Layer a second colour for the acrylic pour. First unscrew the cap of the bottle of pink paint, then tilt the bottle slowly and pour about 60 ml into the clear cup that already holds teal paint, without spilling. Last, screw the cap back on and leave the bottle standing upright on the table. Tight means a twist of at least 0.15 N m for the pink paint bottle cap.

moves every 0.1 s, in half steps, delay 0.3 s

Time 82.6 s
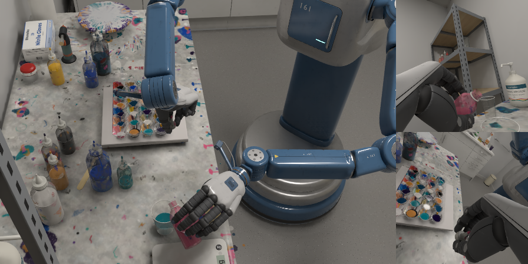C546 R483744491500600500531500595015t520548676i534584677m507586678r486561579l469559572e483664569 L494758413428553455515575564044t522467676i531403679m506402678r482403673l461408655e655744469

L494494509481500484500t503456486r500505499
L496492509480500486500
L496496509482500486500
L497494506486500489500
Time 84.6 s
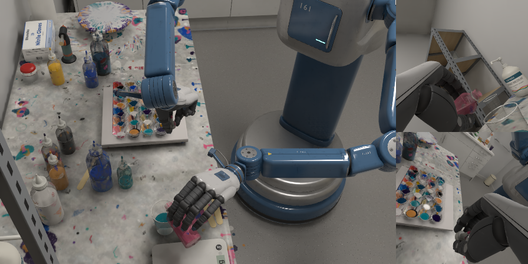C546 R483744491500600500531500595015t520548676i534583677m507586678r486561579l469559572e483664569 L492757414440552439533586540043t523467677i531403679m506403678r482403673l461408655e651739466

hold
Rt504539483i495481492
hold
hold
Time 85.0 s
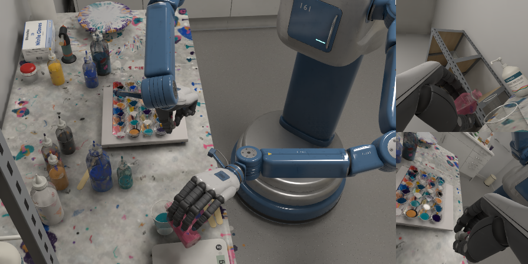C546 R483744491500600500531500595015t520548676i534583677m507586678r486561579l469559572e483664569 L492757414440552439533586540043t523467677i531403679m506403678r482403673l461408655e651739466

L501498504496498497500
L499500506493498495500
L497500507489500494500
L495500505489500492500
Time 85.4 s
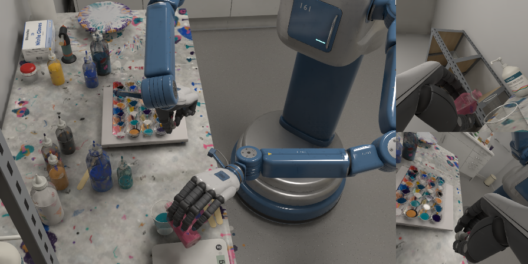C546 R483744491500600500531500595016t520548676i532584677m507585678r486561579l469559572e483664569 L492757414440552439533586540043t523467677i531403679m506403678r482403673l461408655e651739466

L495502505489500492500
L495500507489500492500
L497500507491500494500
L498496508491500494500
